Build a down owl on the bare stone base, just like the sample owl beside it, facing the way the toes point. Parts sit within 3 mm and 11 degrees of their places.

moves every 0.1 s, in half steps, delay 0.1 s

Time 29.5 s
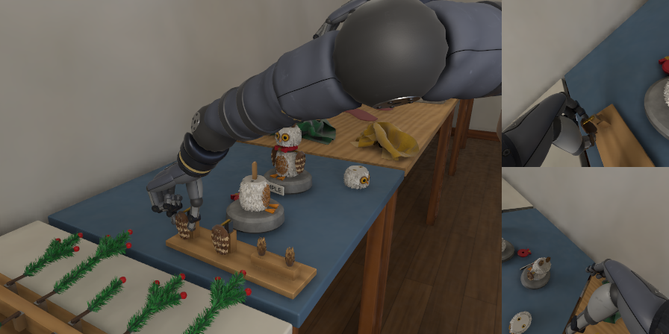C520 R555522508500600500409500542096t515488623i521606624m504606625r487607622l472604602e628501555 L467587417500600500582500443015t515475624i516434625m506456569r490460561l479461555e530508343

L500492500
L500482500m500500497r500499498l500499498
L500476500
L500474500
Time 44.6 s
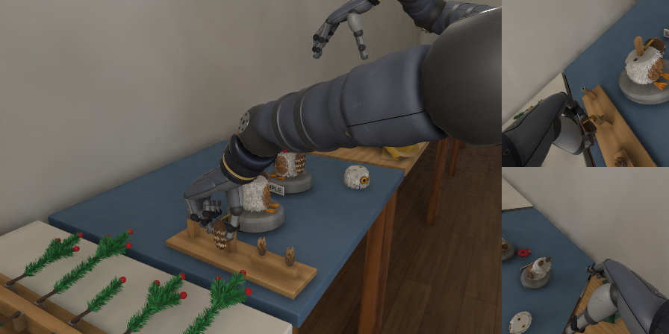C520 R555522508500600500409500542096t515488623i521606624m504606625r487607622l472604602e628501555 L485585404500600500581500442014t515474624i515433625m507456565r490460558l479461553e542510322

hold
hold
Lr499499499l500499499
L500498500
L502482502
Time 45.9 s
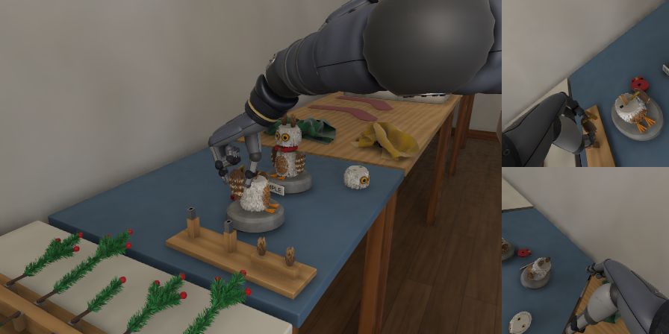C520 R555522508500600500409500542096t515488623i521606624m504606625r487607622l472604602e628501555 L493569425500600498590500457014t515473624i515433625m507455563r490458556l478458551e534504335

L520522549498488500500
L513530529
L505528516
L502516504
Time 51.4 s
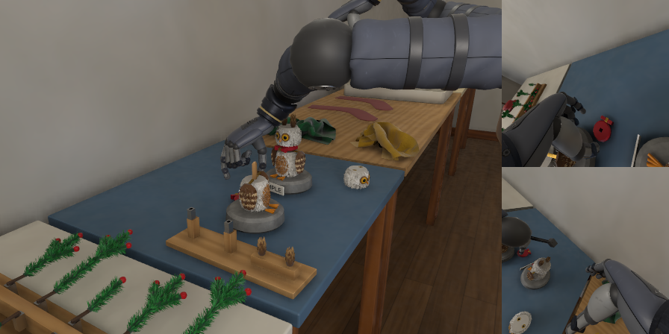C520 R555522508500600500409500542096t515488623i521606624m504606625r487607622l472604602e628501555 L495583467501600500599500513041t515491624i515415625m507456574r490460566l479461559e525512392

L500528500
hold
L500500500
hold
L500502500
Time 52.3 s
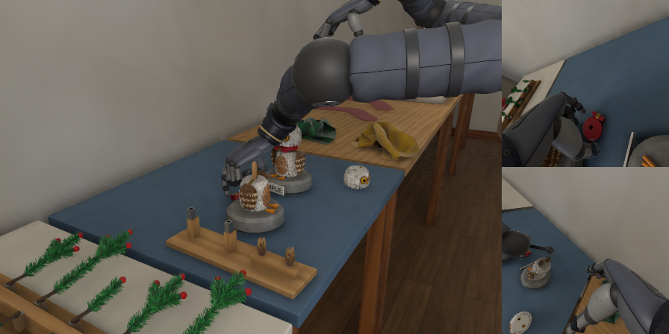C520 R555522508500600500409500542096t515488623i521606624m504606625r487607622l472604602e628500555 L494595467500600500599500514041t515491624i515415625m507456574r490460566l479461559e526518395

L502518500
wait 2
Lt501494500i501504500
Li501505500
Lt500494500
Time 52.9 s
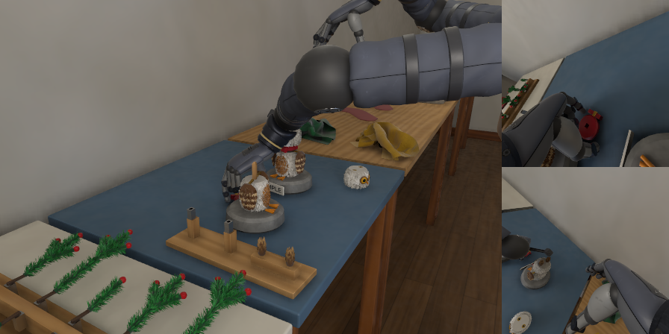C520 R555522508500600500409500542096t515488623i521606624m504606625r487607622l472604602e628500555 L495598467500600500599500514040t515491624i515415625m507456574r490460566l479461559e526521395

Lt500496500i500505500
Lt500496500i500505500
Li500505500
Lt500496500i500505500
Lt500496500i500505500
Lt500496500i500505500
Lt500496500i500505500
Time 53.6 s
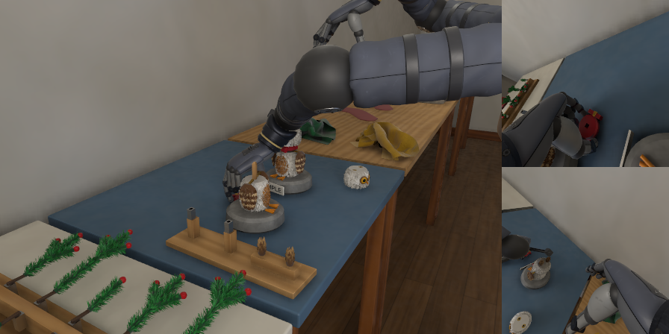C520 R555522508500600500409500542096t515488623i521606624m504606625r487607622l472604602e628500555 L495598467500600500599500514030t515485624i515422625m507456574r490460566l479461559e526521395

Lt500498500i500502500
Lt501494499i501506499m500500499r500500499l500500499
Lt501490498i502511498m500500497r500500497l500500497
Lt501488498i502512498
Lt501488498m500500497r500500497
Lm500500497r500500497l501499498
Lm500500497l501499498
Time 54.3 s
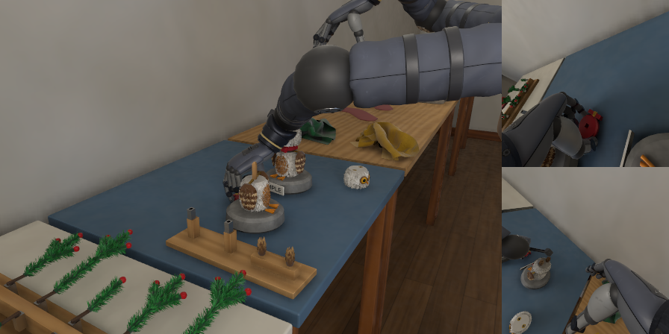C520 R555522508500600500409500542096t515488623i521606624m504606625r487607622l472604602e628500555 L495598467500600500599500514027t515482624i516425625m507456570r490460562l479460556e526521395

Lm500500497r500500497l500499498
hold
L500500500m500500497r500499497l500500498
L500482500
L500460498m500500497r500499498l500499498e494472492
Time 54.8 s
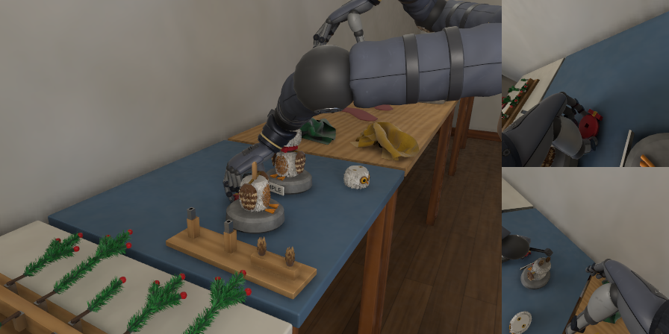C520 R555522508500600500409500542096t515488623i521606624m504606625r487607622l472604602e628500555 L495598467500600500599500514027t515482624i516425625m507456567r490459559l478459553e526521395

L500430496500506500500e491450478
L502408494500516500500
L502400490500532500500t501489499m500499499r499499499
L505408484500546498500
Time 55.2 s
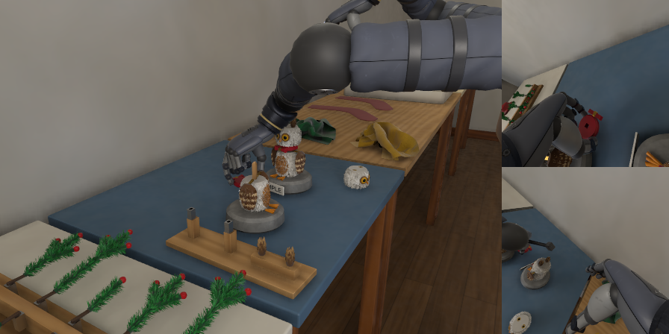C520 R555522508500600500409500542096t515488623i521606624m504606625r487607622l472604602e628500555 L495587467500600500599500510027t515482624i516425625m507456564r490459557l478458552e524512391

L503422482500554498500e495454428
L503442482500558500500e499464430
L505458482500558500500e503474428
L505470480500558500500e505486434
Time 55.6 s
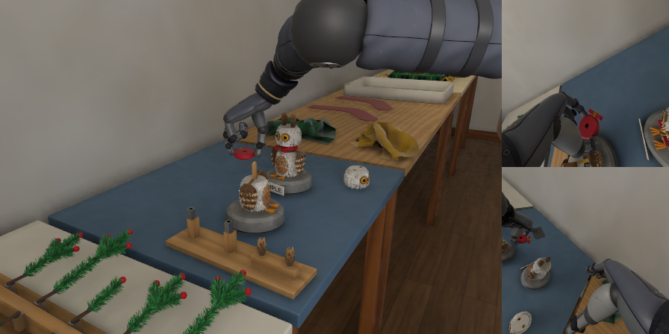C520 R555522508500600500409500542096t515488623i521606624m504606625r487607622l472604602e628500555 L496568463500600500595500470027t515482624i516425625m507455563r490458556l478458551e523502376

L505478480500560500500
L505482482500560500500
L505486482500558500500
L505490480500558498500
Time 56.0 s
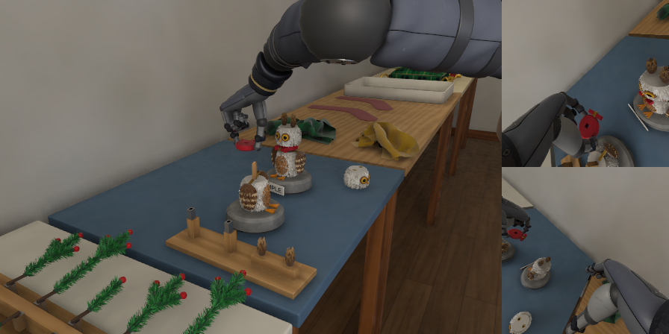C520 R555522508500600500409500542096t515488623i521606624m504606625r487607622l472604602e628501555 L497562459500600500573500432027t515482624i516425625m507455563r490458556l478458551e524500363

L503496480500560498500
L503498480500560500500
L505498480500560502500
L505498482500560500500e502518490
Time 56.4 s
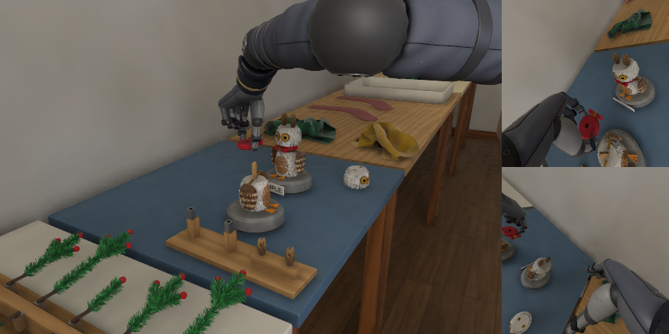C520 R555522508500600500409500542096t515488623i521606624m504606625r487607622l472604602e628501555 L498561455500600500537500407027t515482624i516425625m507455563r490458556l478458551e526503355

L505498482500560500500
L505498482500560500500
L505498482500560500500
L505500482500560500500
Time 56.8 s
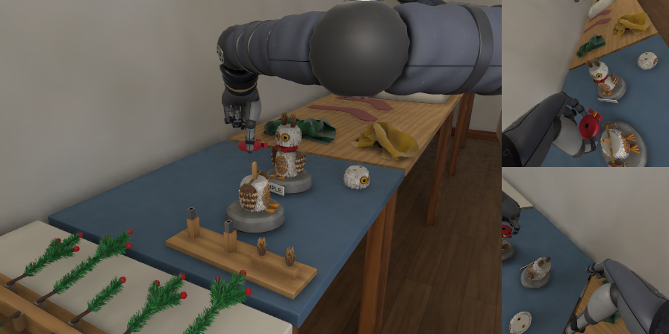C520 R555522508500600500409500542096t515488623i521606624m504606625r487607622l472604602e628501555 L499560451500600500493500400027t515482624i516425625m507455563r490458556l478458551e526508354

L505502480500560500500
L505502480500560500500e493508530
L505502482500558500500e494504534
L505506484500554500500e495504532
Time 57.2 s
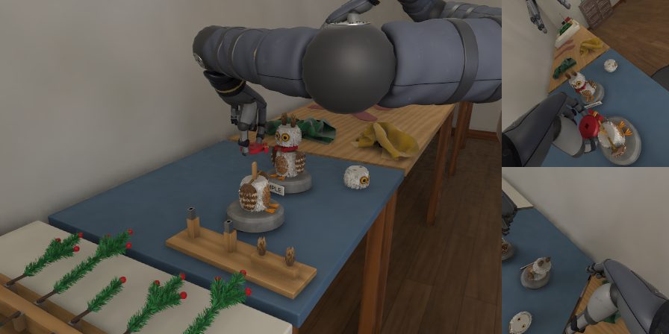C520 R555522508500600500409500542096t515488623i521606624m504606625r487607622l472604602e628501555 L500560446500600501451500413027t515482624i516425625m507455563r490458556l478458551e524512359

L503514488500540500500
L502516492498526500500
L502510496498512500500
hold
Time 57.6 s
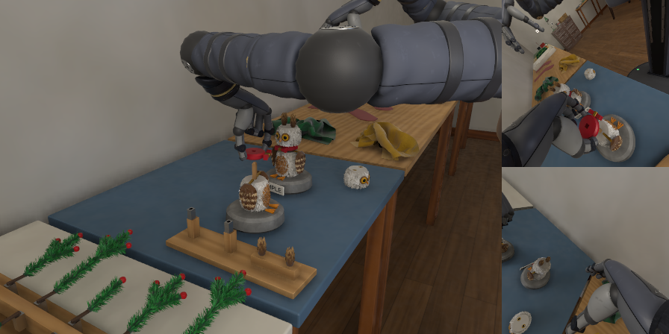C520 R555522508500600500409500542096t515488623i521606624m504606625r487607622l472604602e628501555 L501563444500600500426501432027t515482624i516425625m507455563r490458556l478458551e524514365

hold
L500508500500504502500t502488498i500511498r500499499
L500516500
L502520500500502500500
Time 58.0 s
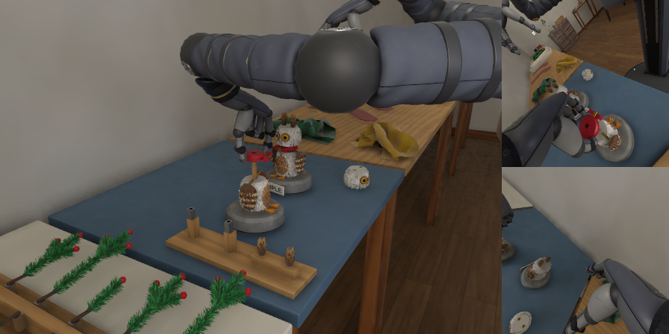C520 R555522508500600500409500542096t515488623i521606624m504606625r487607622l472604602e628501555 L501563443500600500425500434027t515482624i516425625m507455563r490458556l478458551e523514366

L502520500
L500526500
L500534500
L500530500
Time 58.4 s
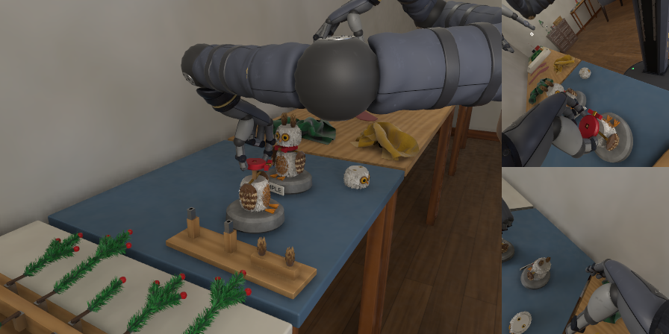C520 R555522508500600500409500542096t515488623i521606624m504606625r487607622l472604602e628501555 L501568443500600500424500435027t516482624i515425625m507455563r490457556l478458551e524517366

L500520500
L500510500
L500504500t499489498
hold
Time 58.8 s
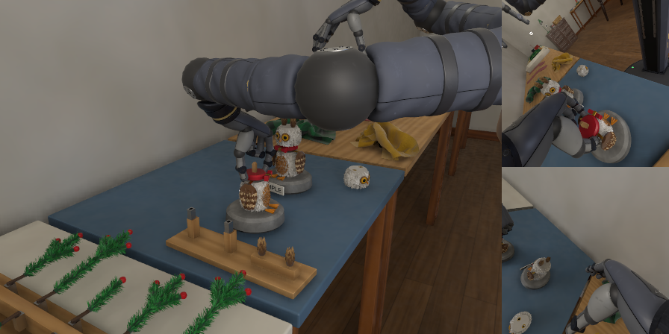C520 R555522508500600500409500542096t515488623i521606624m504606625r487607622l472604602e628501555 L501573444500600500424500435027t517482624i515425625m507455563r490457556l478458551e524519366

hold
Lt500494499i501506499
Lt501500500i500500501
Lt501501500i500498500
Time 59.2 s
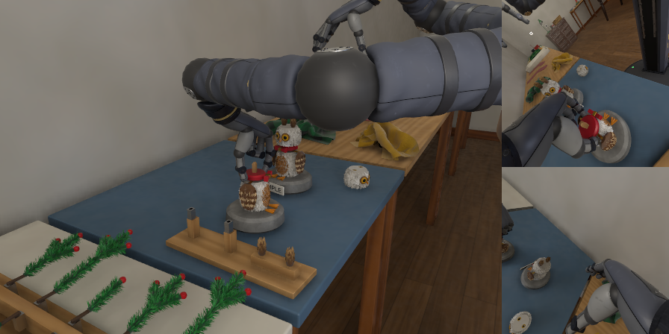C520 R555522508500600500409500542096t515488623i521606624m504606625r487607622l472604602e628501555 L501574444500600500424500435028t516482624i515424625m507455563r490457556l478458551e524519366

Lt501503500i500498500
Lt500504500i500497499
Lt500505500i500496500m500501503r500501502l500501501
Lt499503500m500501506r501503503l500500503
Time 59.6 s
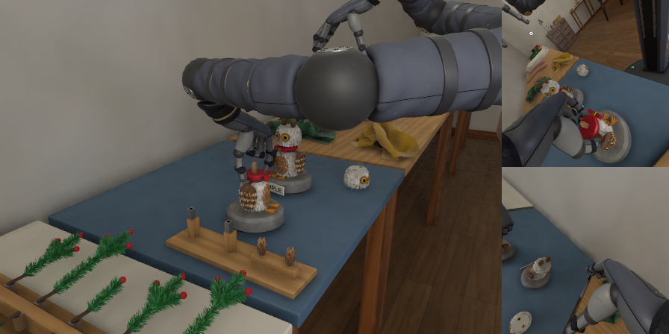C520 R555522508500600500409500542096t515488623i521606624m504606625r487607622l472604602e628501555 L501573444500600500424500435032t517485624i515422625m507455563r490457556l478458551e524519366

Lm500500506r500502506l500501504
Lm500500506r500501504
Lm500500505l501502504
Lt499500500r500500502
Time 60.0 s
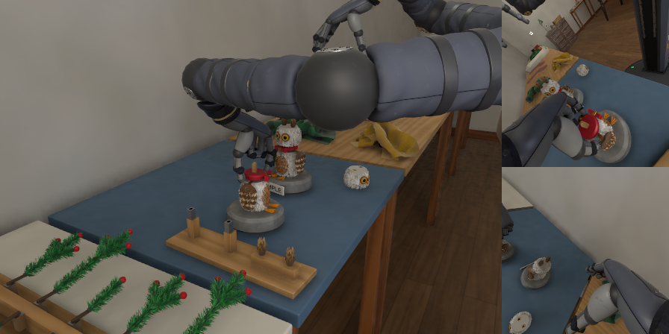C520 R555522508500600500409500542096t515488623i521606624m504606625r487607622l472604602e628501555 L501574444500600500424500435036t516488624i515419625m507456570r490460561l478459555e524519366

Lm499500502r500500502l501501503
Lr500500502
Lm500500501r500500502l500500502
Lr500500502
L500488500r500500502
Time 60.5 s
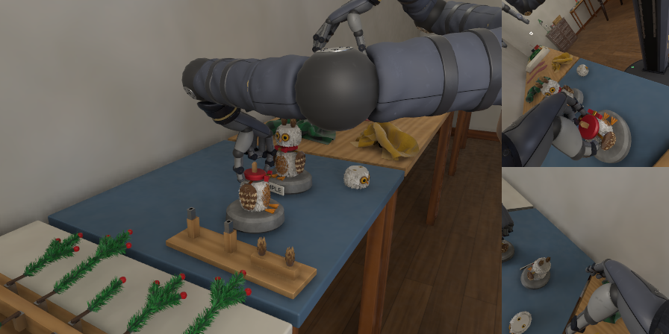C520 R555522508500600500409500542096t515488623i521606624m504606625r487607622l472604602e628501555 L501574444500600500424500435036t515489624i515418625m506456574r490460564l479461559e524519366

L500468500
L504448502e500470494
L510436506
L531442521500494500500t500507500i500492500
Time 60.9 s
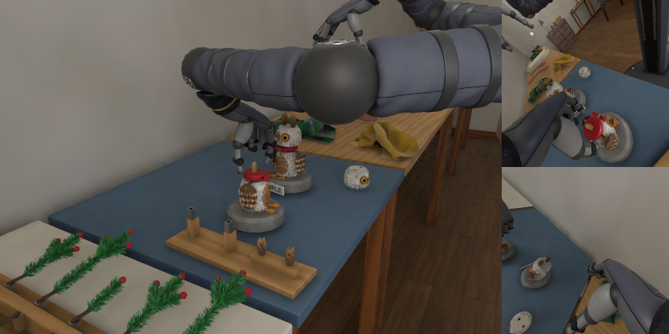C520 R555522508500600500409500542096t515488623i521606624m504606625r487607622l472604602e628500555 L501569444500600500424500435036t515489624i515418625m506456574r490460566l478461560e524516366

L560468541500486500500
L579494555500482500500e500492496
L585514558500482500500e500498502
L585522560500480500500e499504512
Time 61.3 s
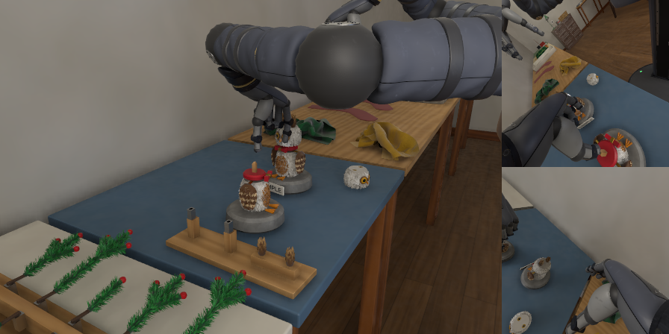C520 R555522508500600500409500542096t515488623i521606624m504606625r487607622l472604602e628501555 L512560451499600500430499429046t515495624i515411625m506456574r490460566l478461560e523512365

L585526560500480498500e497500522
L585524560502482498500
L585524558502482500500
L585524558502480500500
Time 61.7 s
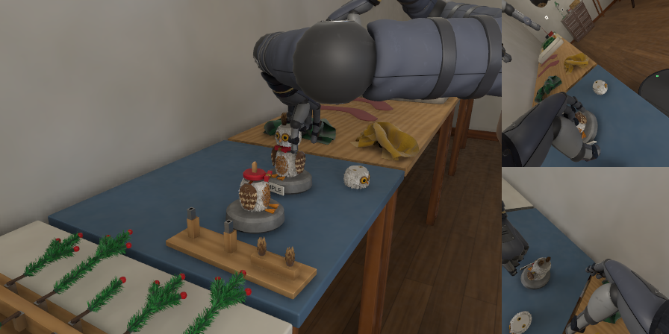C520 R555522508500600500409500542096t515488623i521606624m504606625r487607622l472604602e628501555 L529564463500600499439499420047t515495624i515411625m506456574r490460566l478461560e523512369

L585524558500480500500
L585524560500480500500e501486562
L585528560500482500500e503484568
L581534554502482500500e507490568
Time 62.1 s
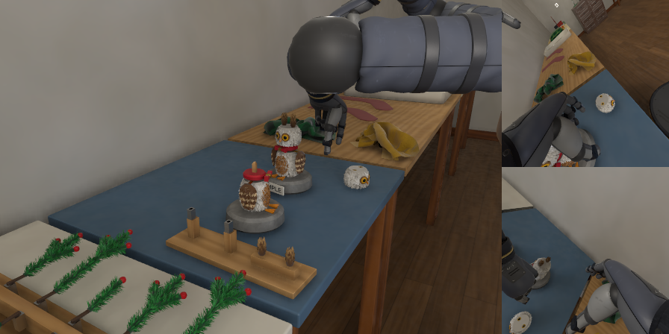C520 R555522508500600500409500542096t515488623i521606624m504606625r487607622l472604602e628501555 L549570478499600499453499412047t515495624i515411625m506456574r490460566l478461560e523511381

L570546549502484500500e511506570
L554550536500488500500e511514556
Re496504498 L529546521500492498500e508522534
L510532508
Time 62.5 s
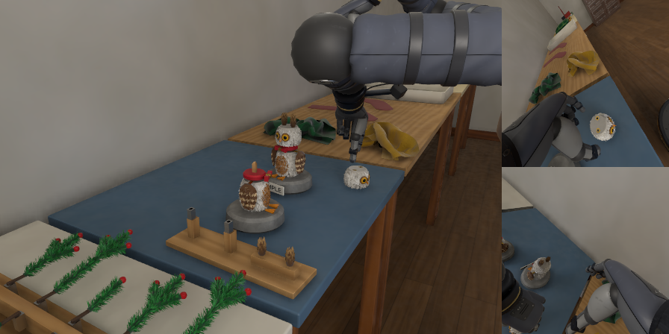C520 R555522508500600500409500542096t515488623i521606624m504606625r487607622l472604602e628501555 L565580488499600499463499407047t515495624i515411625m506456574r490460566l478461560e525511395

L502516500502498500500
hold
hold
hold
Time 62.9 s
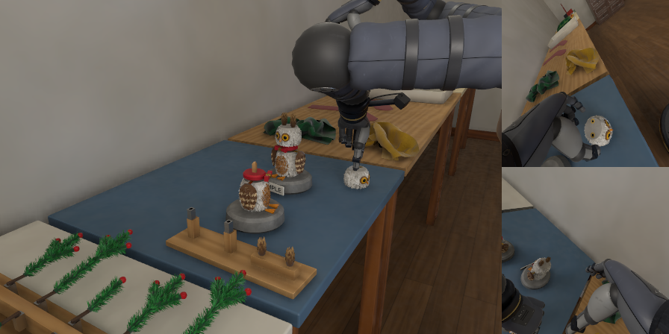C520 R555522508500600500409500542096t515488623i521606624m504606625r487607622l472604602e628501555 L566584489500600500465500406047t515495624i515411625m506456574r490460566l478461560e526513397

L500514500
L500528500
L500538500
L500540500
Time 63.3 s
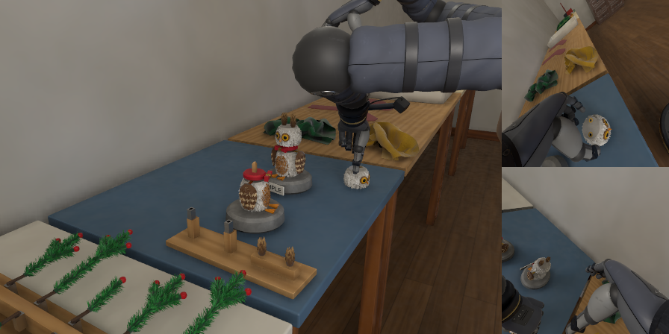C520 R555522508500600500409500542096t515488623i521606624m504606625r487607622l472604602e628501555 L566587489500600500465500406047t515495624i515411625m506456574r490460566l478461560e526516397

L502536500
L500524500
L500512500
hold
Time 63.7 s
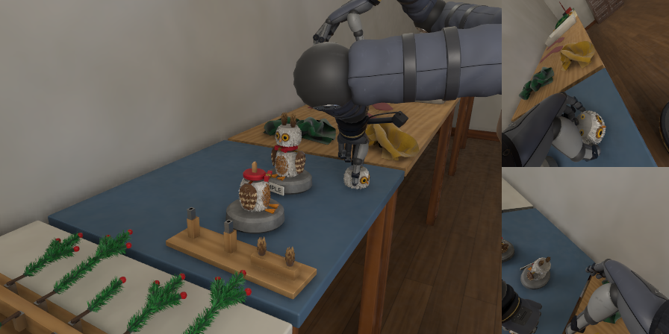C520 R555522508500600500409500542096t515488623i521606624m504606625r487607622l472604602e628501555 L566595489500600500465500406047t515495624i515411625m506456574r490460566l478461560e527520398

L500500500
Lt500494500i500505500
Lt500493500
Li500505500
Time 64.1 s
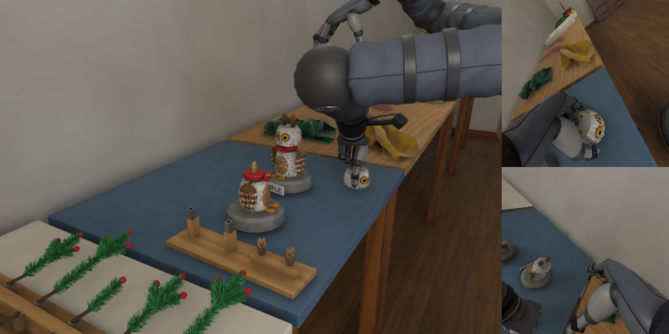C520 R555522508500600500409500542096t515488623i521606624m504606625r487607622l472604602e628501555 L566595489500600500465500406043t515492624i515413625m506456574r490460566l478461560e527521398

Lt500495500i500505500
Li500505500
Lt500497500i500505500
Lt500499500i500502500
Lt501494500i501506500m500500498r500500499l501500498
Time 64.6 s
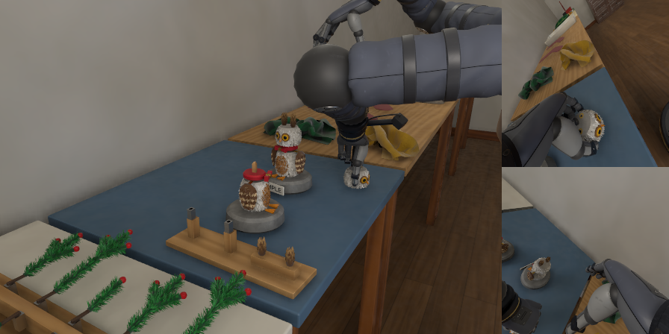C520 R555522508500600500409500542096t515488623i521606624m504606625r487607622l472604602e628501555 L566595489500600500465500406035t515488624i515419625m506456574r490460566l478461560e527521398

Lt501490499i501510499m500500497r500500497l501500497
Lt500489499i501511499m500500497
Lt500488499i501512499m500500497r500500497l501500497
Lt500488499i501512499m500500497r500500497
Lm500500497l501500498
Lm500500497r500500497l500500498
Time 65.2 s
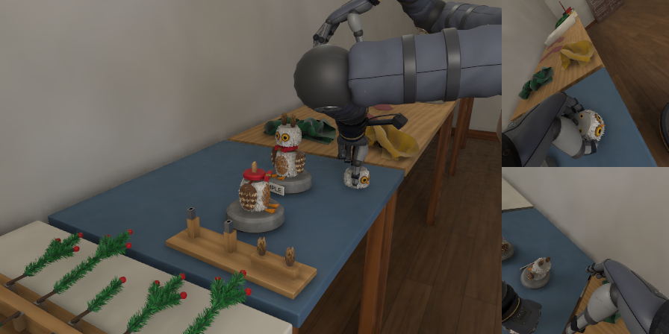C520 R555522508500600500409500542096t515488623i521606624m504606625r487607622l472604602e628501555 L566595489500600500465500406032t515486624i515421625m506456570r490460562l479461556e527521398

hold
L500496500m500500497r500499497l500500498
L500482500
L500462498m500500497l500499498e496470496
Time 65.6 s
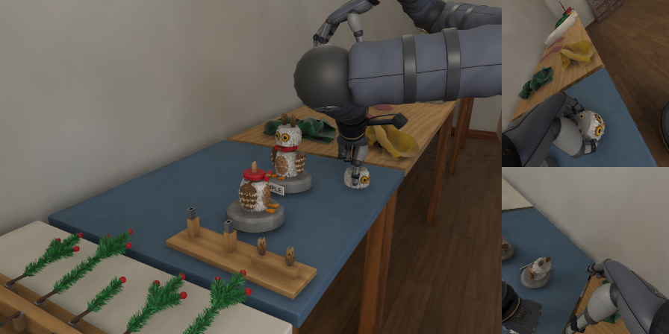C520 R555522508500600500409500542096t515488623i521606624m504606625r487607622l472604602e628501555 L566595489500600500465500406030t515484624i515422625m506456566r490460559l479461554e527521398

L498436496e496454496
L494418494m500499498r499499499
L486408491500498500500
L477406483498496500500r500499499l500499499
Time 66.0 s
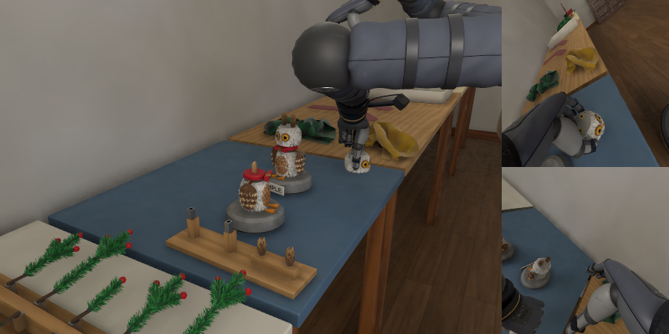C520 R555522508500600500409500542096t515488623i521606624m504606625r487607622l472604602e628501555 L565582489500600500465500406030t515484624i515423625m506456563r490459557l479460552e525512396

L463410474498492500500
L450422464500490498500e495454444
L436442455500488498500t501487498i501512498r499499499l500499500
L426462447500486500500
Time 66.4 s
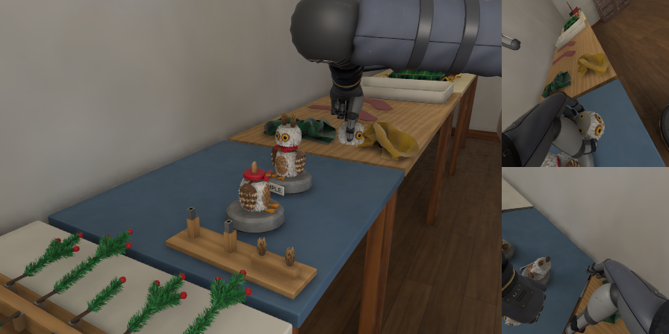C520 R555522508500600500409500542096t515488623i521606624m504606625r487607622l472604602e628501555 L558563483500600500470500405030t515484624i515423625m506455563r490458556l478459551e524501386

L419480444500484500500
L417492442500484500500
L415498442498484500500e505502428
L415498442498484500500
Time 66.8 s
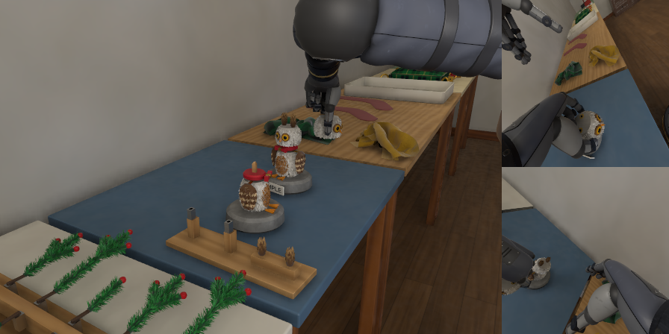C520 R555522508500600500409500542096t515488623i521606624m504606625r487607622l472604602e628501555 L543558473500600500480500402029t515483624i515423625m506455563r489458556l478458551e524501369

L417496442500484500500
L417496442500484500500
L415496440498484500500e512504449
L417496442500486500500e512502455
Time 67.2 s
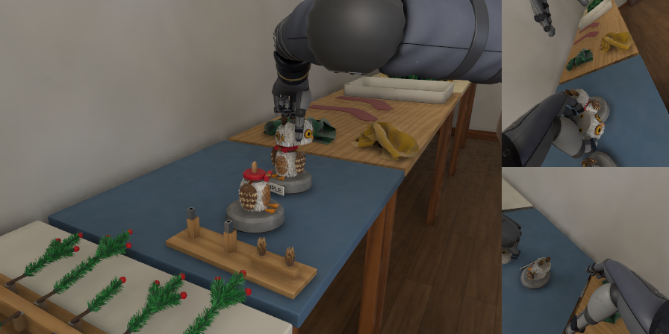C520 R555522508500600500409500542096t515488623i521606624m504606625r487607622l472604602e628501555 L522557459500600500494500400029t515483624i515423625m506455563r489458556l478458551e526503356

L419498446500486500500
L428504449498486500500
L448514462500490502500
L471522479500494502500
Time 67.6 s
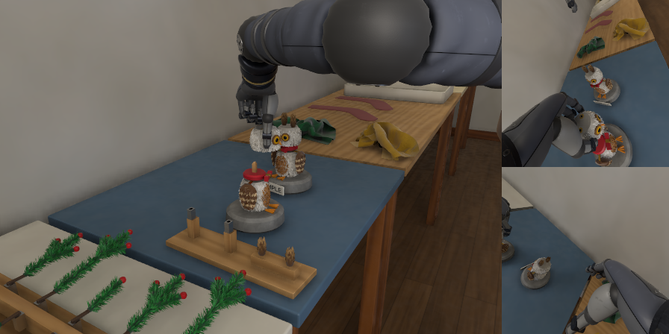C520 R555522508500600500409500542096t515488623i521606624m504606625r487607622l472604602e628501555 L505557446501600500504500400029t515483624i515423625m506455563r489458556l478458551e528504347

L488516493
hold
hold
hold
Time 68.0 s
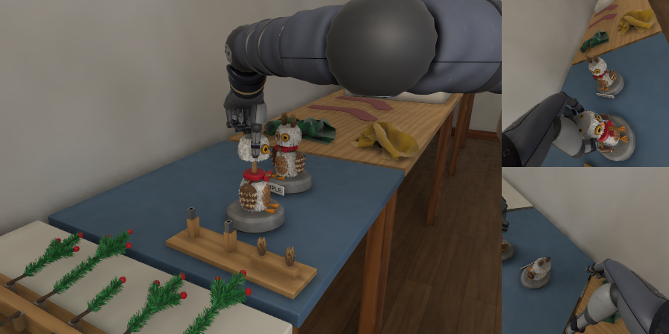C520 R555522508500600500409500542096t515488623i521606624m504606625r487607622l472604602e628501555 L501560444500600500507500400029t515483624i515423625m506455563r489458556l478458551e528506346

hold
hold
L502508500500498500500
L502514500
L500518500
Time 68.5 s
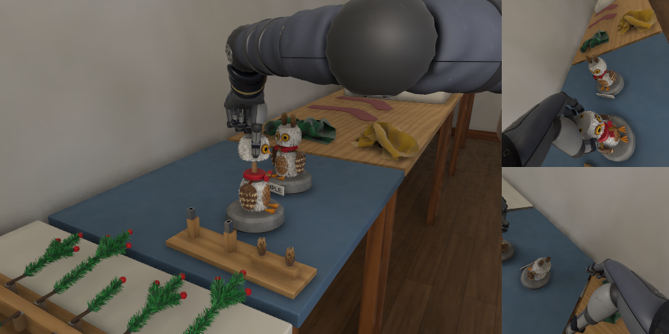C520 R555522508500600500409500542096t515488623i521606624m504606625r487607622l472604602e628501555 L501560444500600500508500400029t515483624i515423625m506455563r489458556l478458551e528506346

L500516500
L500516500t499488498r500499500
L500518500
L500522500
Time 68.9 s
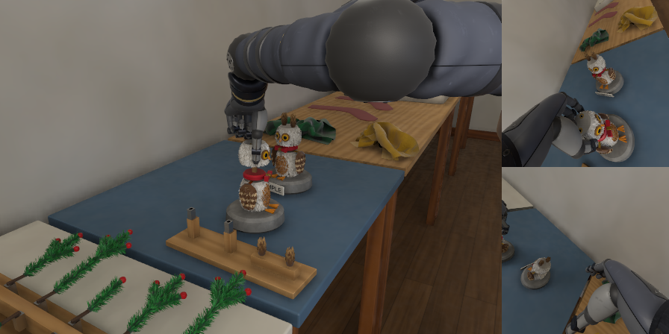C520 R555522508500600500409500542096t515488623i521606624m504606625r487607622l472604602e628501555 L501564444500600500508500400029t515483624i515423625m506455563r489457556l478458551e528507346

L500516500
L500510500
hold
Lt501487499
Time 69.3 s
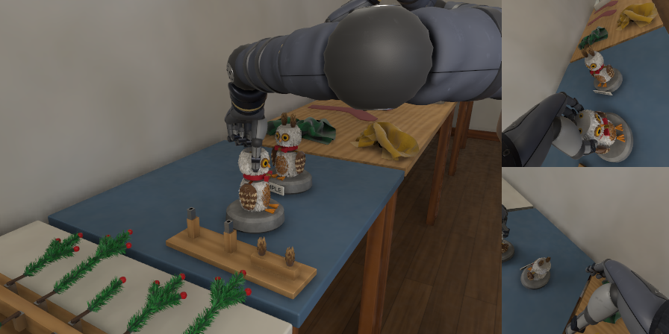C520 R555522508500600500409500542096t515488623i521606624m504606625r487607622l472604602e628501555 L501567444500600500508500400031t514484624i515422625m506455563r490457556l478458551e528509346

hold
Lt501490499i501511499
Lt500495500i500504500
Lt500499500i500499500
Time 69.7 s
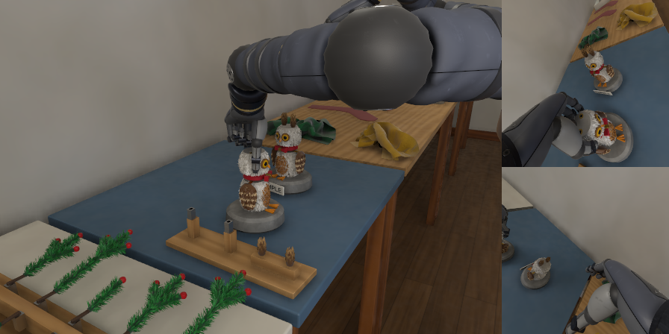C520 R555522508500600500409500542096t515488623i521606624m504606625r487607622l472604602e628501555 L501568444500600500508500400033t514486625i515421625m506455563r490457556l478458551e528509346

Lt500501500i500498500
Lt500502500i500497500
Lt500503500i500497500
Lt500505500i500495500m500501505r500502503l501502503
Li500497500m500501506r500501503l500501503
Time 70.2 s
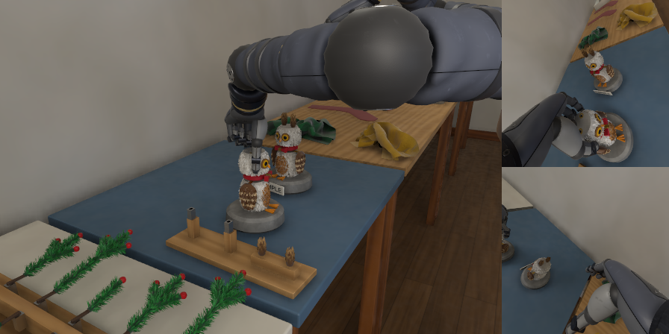C520 R555522508500600500409500542096t515488623i521606624m504606625r487607622l472604602e628501555 L501567444500600500508500400038t514489625i514417625m506455563r490457556l478458551e528509346

Lm500500506r500502506l500501504
Lt501501500m500500506
Lm500500505l501502504
Lm500501504r500500502
